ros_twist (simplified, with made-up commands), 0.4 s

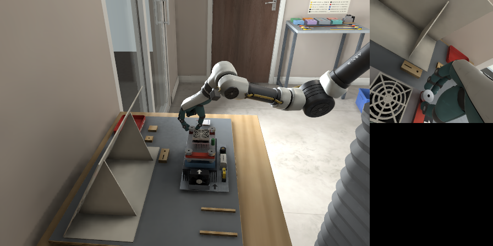R 535 -404 954, 0 1 -100, 93 -38 0, 20, tips 16 29 124, 24 64 125, 6 64 124, -10 42 56, -21 41 51. Base. Camera 703 396 1466, -15 -84 -52, -98 19 -2

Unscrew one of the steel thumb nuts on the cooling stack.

twist: {linear: {x: 0.001, y: 0.002, z: -0.001}, angular: {x: 0.00, y: 0.02, z: -1.95}}
gripper: {position: 0.020}
thumb: {thumb_x: 0.000, thumb_y: 0.000, thumb_z: 0.000}
index: {index_x: 0.000, index_y: 0.000, index_z: 0.000}
middle: {middle_x: 0.000, middle_y: 0.000, middle_z: 0.000}
ring: {ring_x: 0.000, ring_y: 0.000, ring_z: 0.000}
little: {little_x: 0.000, little_y: 0.000, little_z: 0.000}
cmd_vel: {linear: {x: 0.000, y: 0.000}, angular: {z: 0.000}}
